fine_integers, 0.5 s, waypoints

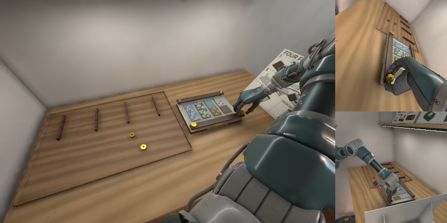R 246 -644 67, -1 0 -100, 63 78 0, 31, tips 16 24 124, 24 69 125, 7 70 125, -10 40 66, -22 39 59. Base. Head -38 46. Camera 114 -57 559, 55 -42 -72, -61 -79 0
24576,-64414,6714,-10429,-29541,-33,3060,1554,2396,12439,2385,6943,12508,681,6967,12469,-1014,4041,6594,-2168,3937,5927,0,0,0,-6621,8044

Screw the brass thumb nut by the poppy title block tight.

24496,-64608,6771,6044,-30717,-76,2425,1454,2895,12439,2384,6543,12507,581,6567,12469,-1017,4048,6543,-2148,3938,5939,-9,-6,-3,-6615,8045
